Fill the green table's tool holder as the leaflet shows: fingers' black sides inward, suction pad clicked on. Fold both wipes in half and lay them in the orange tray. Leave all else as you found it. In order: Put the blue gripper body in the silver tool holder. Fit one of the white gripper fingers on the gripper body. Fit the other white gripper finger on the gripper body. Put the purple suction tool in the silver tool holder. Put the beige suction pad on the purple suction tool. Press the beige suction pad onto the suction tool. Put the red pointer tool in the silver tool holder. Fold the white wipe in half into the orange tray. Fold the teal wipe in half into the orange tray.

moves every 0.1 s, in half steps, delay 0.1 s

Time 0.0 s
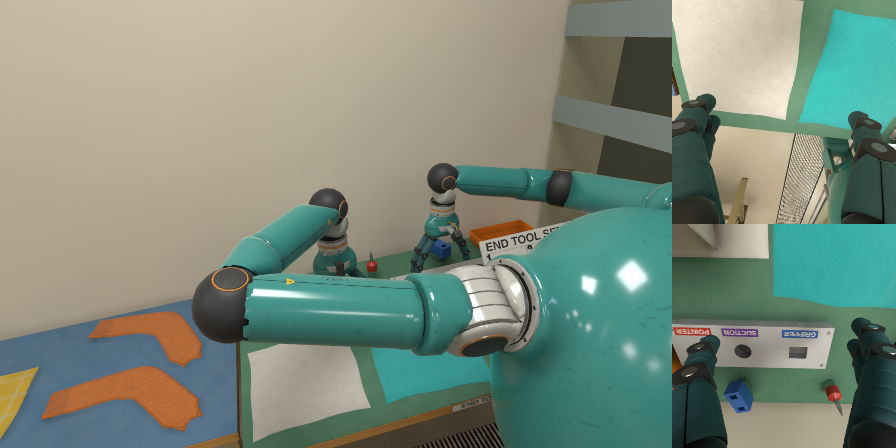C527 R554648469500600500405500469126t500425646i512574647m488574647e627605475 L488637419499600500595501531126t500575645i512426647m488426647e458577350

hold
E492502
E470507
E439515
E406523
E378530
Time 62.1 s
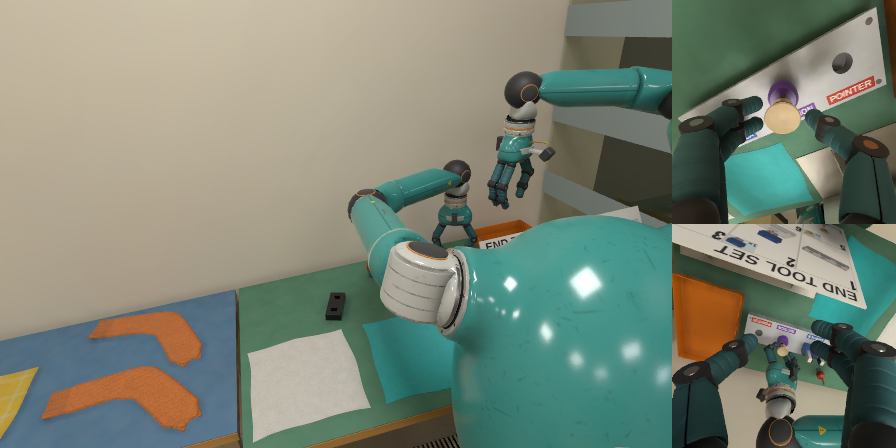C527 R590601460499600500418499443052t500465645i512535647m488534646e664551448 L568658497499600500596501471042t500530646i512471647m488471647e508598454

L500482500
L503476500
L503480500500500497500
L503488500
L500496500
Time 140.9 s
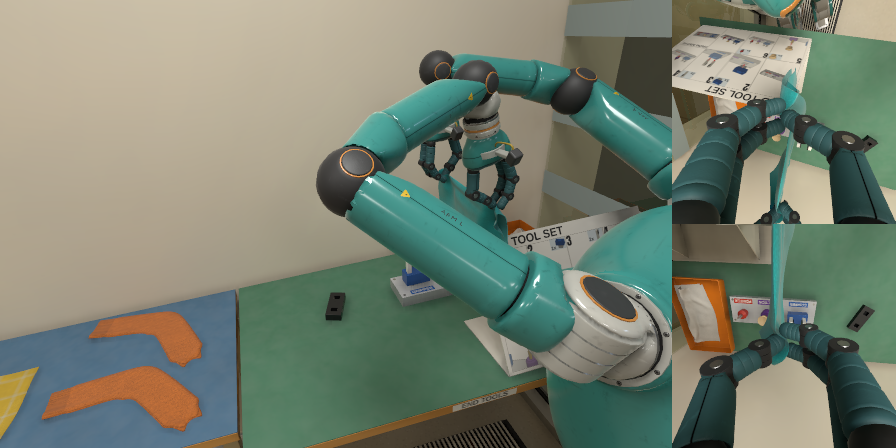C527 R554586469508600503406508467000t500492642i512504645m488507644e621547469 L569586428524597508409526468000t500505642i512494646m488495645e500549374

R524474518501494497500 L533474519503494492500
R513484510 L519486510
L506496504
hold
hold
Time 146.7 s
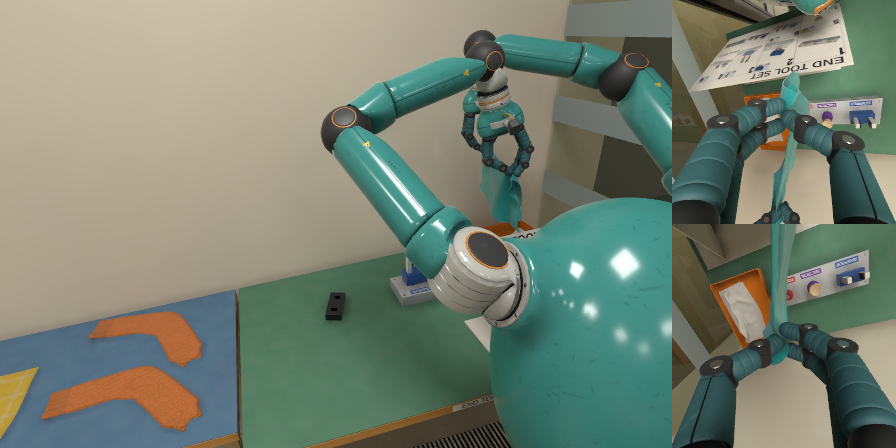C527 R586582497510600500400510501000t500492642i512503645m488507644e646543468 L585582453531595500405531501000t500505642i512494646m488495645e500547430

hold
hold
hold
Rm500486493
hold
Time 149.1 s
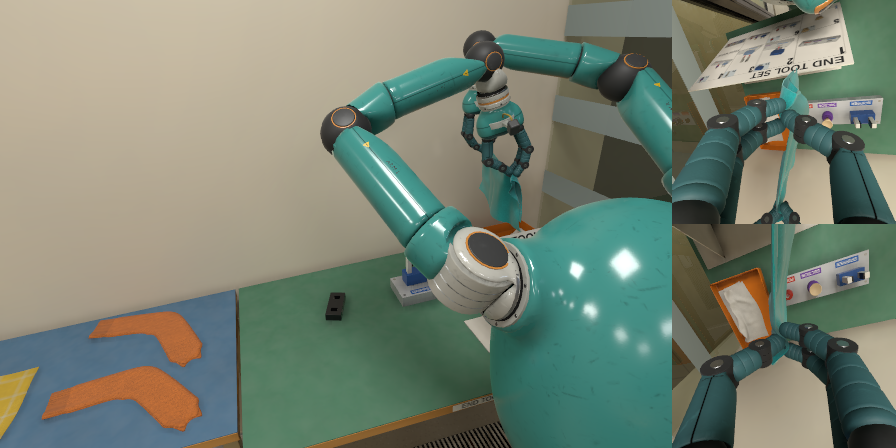C527 R585582498510600500400510500000t500493642i512504645m488506644e646544469 L585583454531595500405531500000t500505642i512494646m488495645e500547430

R490552559500494497500 L500550561500494492500
R490556568500494497500 L501556568502494490500
R490560570502492496500 L501560571502492490500
R491564572502492496500 L502564572500492489500
R494564572502492496500 L507564571500492489500
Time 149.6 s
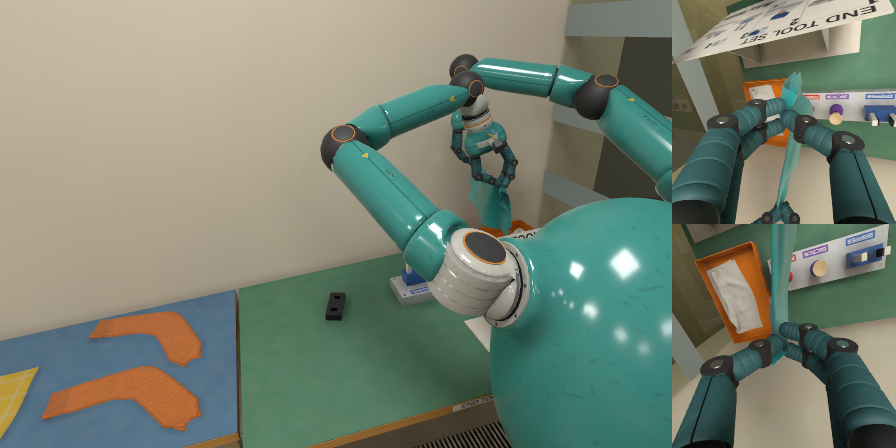C527 R583596514513599500401513495000t500493642i512504645m488506644e636554473 L585597470538592502408538495000t500505642i512494646m488495645e498557436

R505566567503492497500 L518566566502490490500
R520566556503490497500 L532566557503490489500
R538564543502490496500e514528515 L551566545503490489500
R550562532502492496500 L564564533503492489500
R557560526503492497500 L571560526503492489500
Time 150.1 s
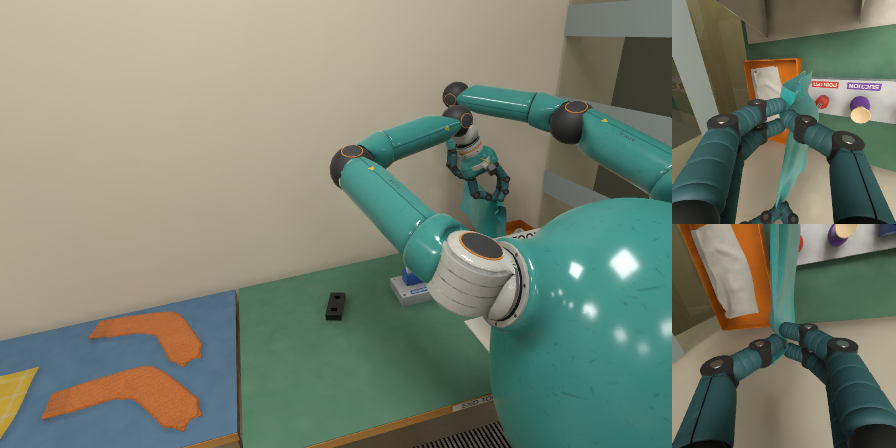C527 R586614530517599502402517486000t500493642i512504645m488506644e628566475 L592615487547588506413547488000t500505642i512494646m488495645e502570443

R562560521503492497500 L573560522502492490500
R560558520500494497500 L572558520502492490500
R556554519500494497500 L567554519502492490500
R546544514500494497500 L556546516502492490500
R535534511501496499500 L545536513502494493500
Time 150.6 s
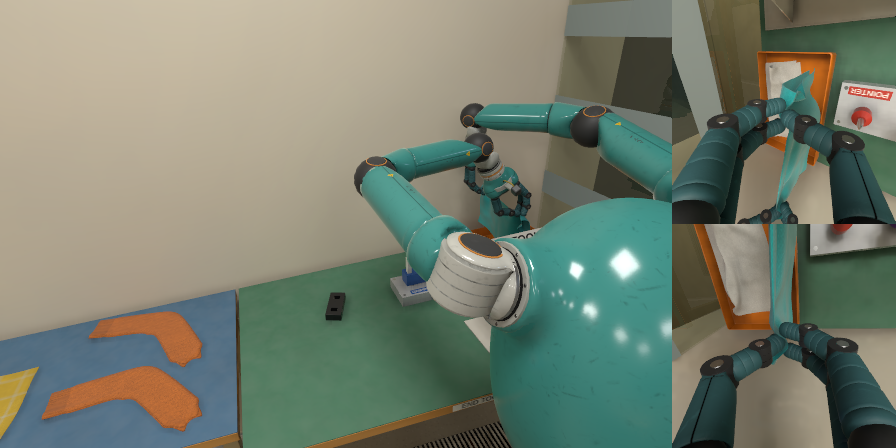C527 R601629536519598504404519481000t500493642i512504645m488506644e644571480 L609629492553584510418554484000t500505642i512494646m488495645e514579450

R528526509501496499500 L535526508503496494500
R521520508 L525520506
R511512503 L514512503
R504504502
hold
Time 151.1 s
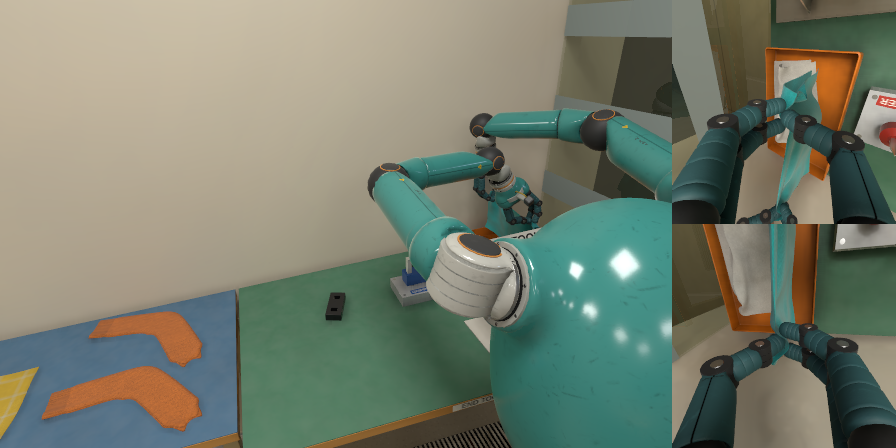C527 R609637538520598505405521478000t500493642i512504645m488506644e650574482 L619637495557581513421558482000t500505642i512494646m488495645e520584453

L500500500
hold
hold
hold
hold
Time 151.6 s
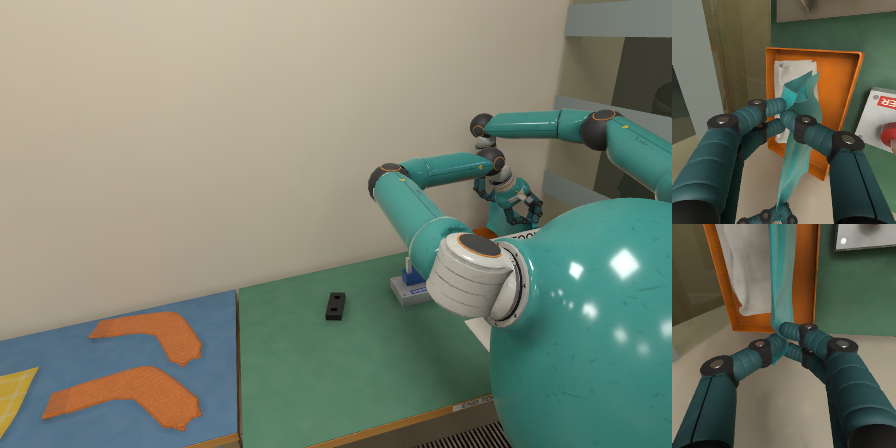C527 R609637538520598505405521478000t500493642i512504645m488506644e650574482 L619637495557581514421559482000t500505642i512494646m488495645e521584453

hold
hold
hold
hold
hold
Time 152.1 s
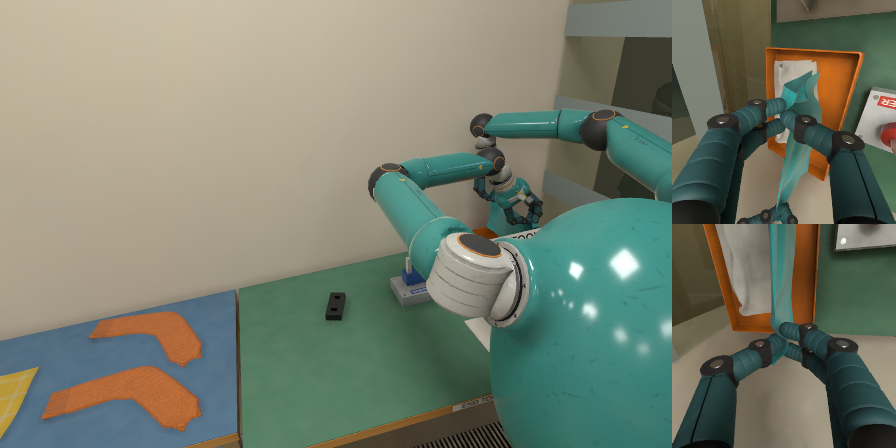C527 R609637538520598505405521478000t500493642i512504645m488506644e650574482 L619637495557581514421559482000t500505642i512494646m488495645e521584453

hold
hold
R494514500e492502500 L496514498500498497500
R490530498e487508501 L490530498
R486546500 L486548497500500497500
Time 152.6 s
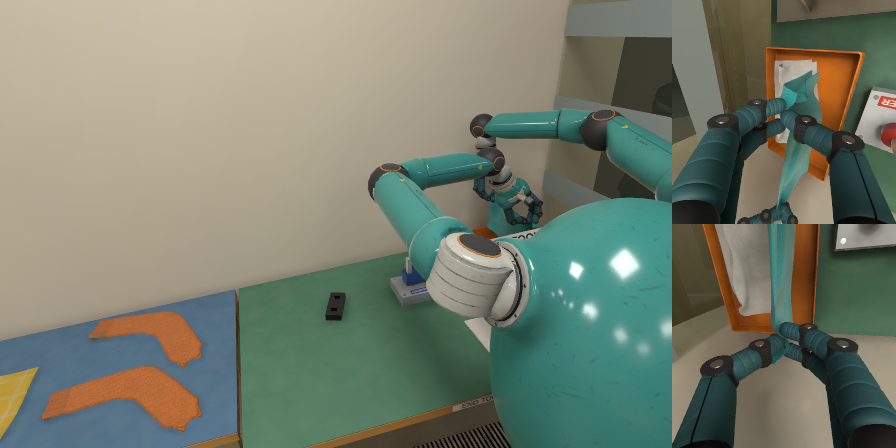C527 R609638538520598505405521478000t500493642i512504645m488506644e649574481 L619638495557581514422559481000t500505642i512494646m488495645e520584453

R489556500 L487556498500500497500
R497560503 L497560500502500496500
R513556505 L513558502502500493500
R529550508i500483491 L531552507
R546540511 L545540510502500496500
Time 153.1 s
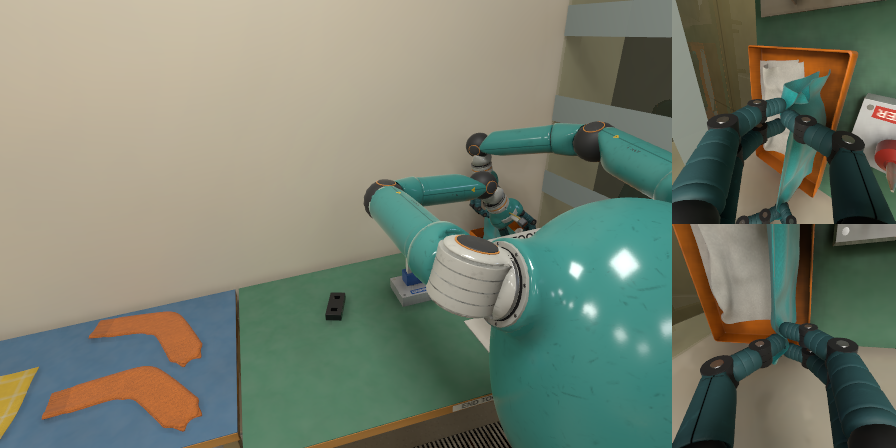C527 R608652538520598505405521478000t500493642i512504645m488506644e647582482 L618652495561578514424562482000t500505642i512494646m488495645e518594452

R553534513 L553532513502500496500
R553534513 L553534513502500496500
R551536513e527514502 L552538511
R548538513e523514501 L549540511500500497500
R546542511e520520501 L548542510500498497500
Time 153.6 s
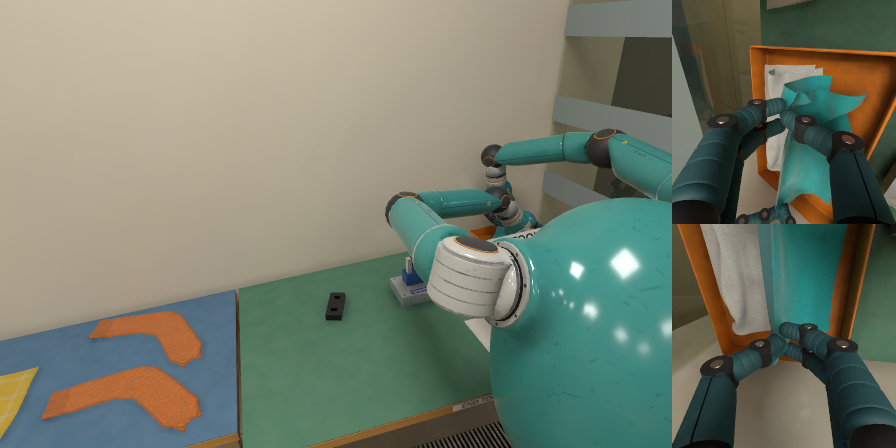C527 R621662542520598505405521478000t500493642i512503645m488506644e656587483 L631663498563576515426565483000t500505642i512494646m488495645e531603454

R545544510e520522501 L545544510
R538536508 L538538508501500499500
R529530508 L531530507500500497500
R521522508 L524520505
R515516505 L517516503501500499500
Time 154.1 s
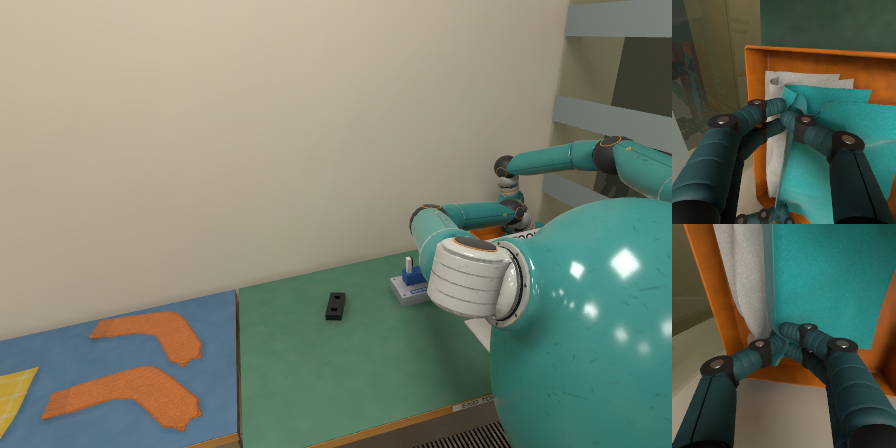C527 R632673544520598505405521478000t500493642i512503645m488506644e661592483 L642673501565575515427566482000t500505642i512494646m488495645e543611453

R510508502
L503504500
L500500500
hold
R500500500499500499500
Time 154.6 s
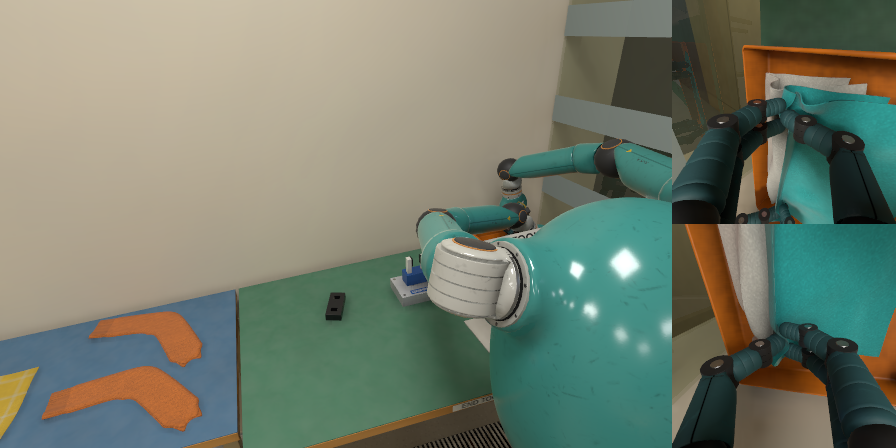C527 R634675545520598505405521478000t500493642i512503645m488506644e662593483 L644675501565574515428567483000t500505642i512494646m488495645e546613452

R504498502500500497500 L507498502504500499500
R510496505502500493500 L514498503509500495500
R515496505502500490500 L520498503512500492500
R515496505503500489500 L521498505512500492500
R514496503502500490500 L521496505513500493500
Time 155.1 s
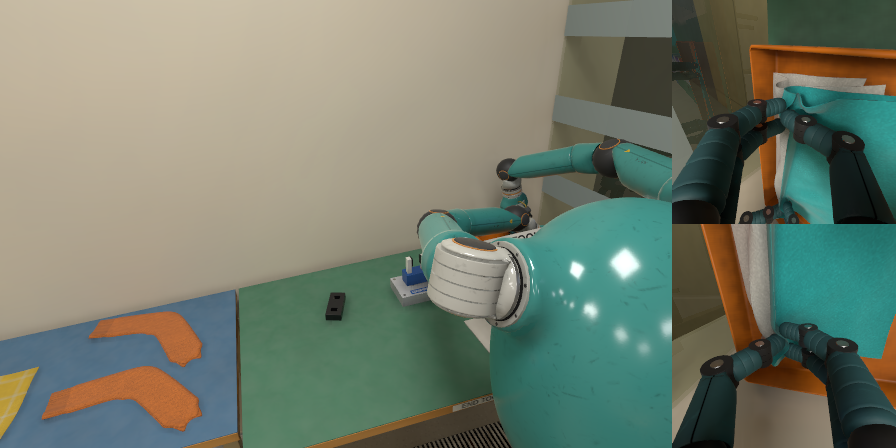C527 R637674545525597506406526478000t500493642i512503645m488506644e661593483 L647675502568570520431571488000t500505642i512494646m488495645e547613452

R511496503502500493500 L518496502510500493500
R507498502502500496500 L511498500
L503500500501500499500
hold
hold
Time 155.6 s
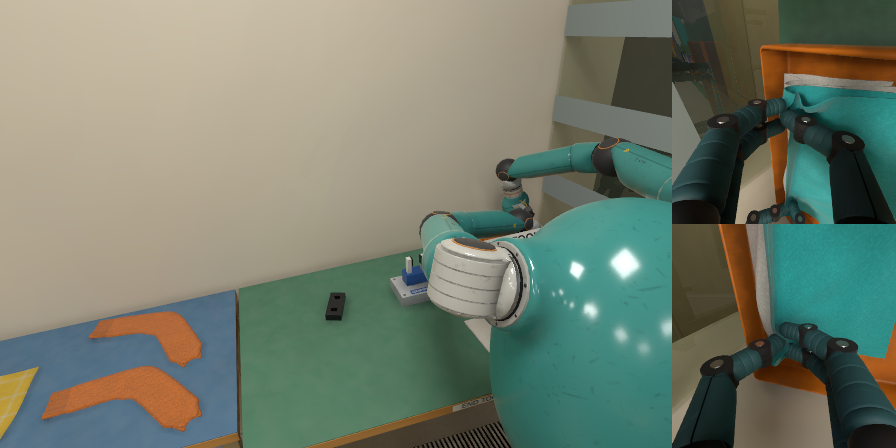C527 R639673546530595507407531478000t500493642i512503645m488506644e661592483 L650674503571567524433574492000t500505642i512494646m488495645e548614451

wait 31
R496492498 L496490498499500501500
R490482498499500501500 L489480497496500504500
R482466495498500504500 L479466495491500508500
R475458494498498507500 L475458494490500510500
R469450493498498507500 L471450492488500511500
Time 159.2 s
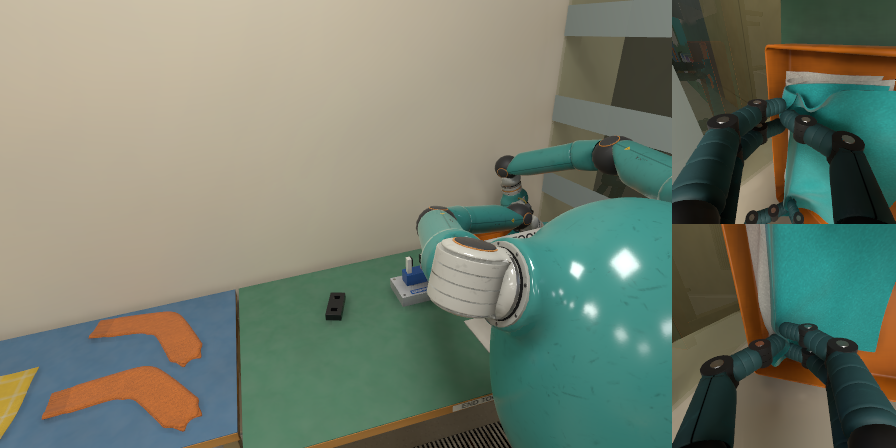C527 R637670545528596507407529478000t500493642i512503645m488506644e661590483 L648670502569569522431572489000t500505642i512494646m488495645e546611453

R468452492498500504500 L466450491488500511500
R465450492498502504500 L463450491490500510500
R465450492498500504500e489470500 L463450491491500508500
R475446494498500504500e490466498 L473446492493500507500
R490444498500500500500 L487444495493500504500
